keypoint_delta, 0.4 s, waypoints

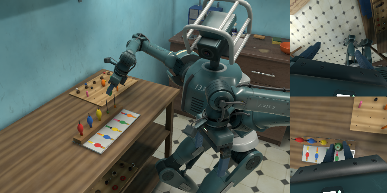R -187 657 1116, -48 87 12, 23 -1 97, 27. L 175 541 536, 0 100 0, -33 0 94, 110. Base. Camera 822, -1 53 85, 100 2 0

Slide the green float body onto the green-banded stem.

R503511483506500523493501472 L500500500 B500500500
